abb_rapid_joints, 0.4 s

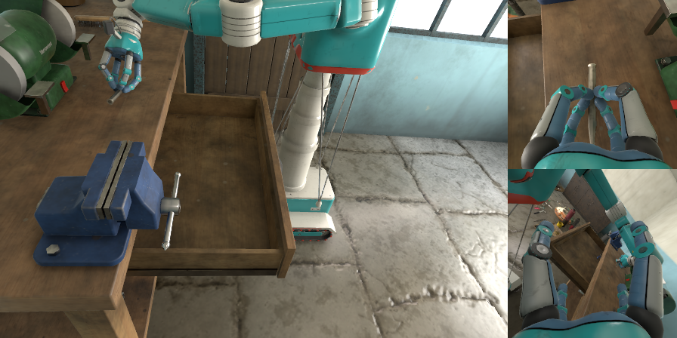R joints 38 22 -7 111 106 -84 51, 380 -64 356, -23 95 -19, 97 23 0, 126, tips 0 -73 123, 72 0 123, 0 72 123, -72 0 123. L joints 77 39 -68 55 -136 102 62, 627 405 217, 11 68 -73, 79 38 48, 12, tips 0 11 119, 6 0 118, 0 -13 121, -13 0 121. Torso joints 417. Camera 389 1107 609, -13 -73 -67, -99 7 12
T_ROB_R: MoveAbsJ [37.6,22.4,-6.8,110.8,106.3,-84.2,50.9], vmax, fine, tool0;
T_ROB_R: g_MoveTo 126.1;
T_ROB_R: Set_thumb [0.0,-72.5,123.2];
T_ROB_R: Set_index [72.4,0.0,123.3];
T_ROB_R: Set_middle [0.0,72.4,123.3];
T_ROB_R: Set_ring [-72.4,0.0,123.3];
T_ROB_L: MoveAbsJ [77.4,39.2,-68.3,55.4,-136.3,102.0,62.3], vmax, fine, tool0;
T_ROB_L: g_MoveTo 11.5;
T_ROB_L: Set_thumb [0.0,11.4,119.4];
T_ROB_L: Set_index [5.8,0.0,117.8];
T_ROB_L: Set_middle [0.0,-13.5,121.0];
T_ROB_L: Set_ring [-13.5,0.0,120.9];
Set_torso [416.8];

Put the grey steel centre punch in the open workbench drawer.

T_ROB_R: MoveAbsJ [37.8,22.4,-6.8,110.9,106.4,-84.2,51.1], vmax, fine, tool0;
T_ROB_L: MoveAbsJ [73.8,54.8,-70.4,76.6,-131.1,103.9,68.2], vmax, fine, tool0;
T_ROB_L: g_MoveTo 0.0;
T_ROB_L: Set_index [5.5,0.0,117.0];
T_ROB_L: Set_middle [0.0,-4.7,116.7];
T_ROB_L: Set_ring [-4.6,0.0,116.6];
Set_torso [415.3];
